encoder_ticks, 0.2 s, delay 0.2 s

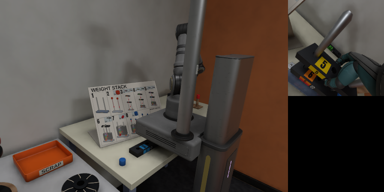R joints 46 19 -31 119 62 55 -114, 261 -322 169, 1 5 -100, 100 -5 1, 48, tips 14 9 105, 18 68 105, 4 71 106. Torso joints 589. Base. Camera -385 758 515, 64 -71 -30, -73 -68 5
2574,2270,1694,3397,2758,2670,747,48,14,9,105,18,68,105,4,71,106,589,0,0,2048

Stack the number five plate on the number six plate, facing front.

2603,2347,1727,3404,2841,2645,653,33,17,50,91,18,40,98,4,55,101,590,0,0,2048
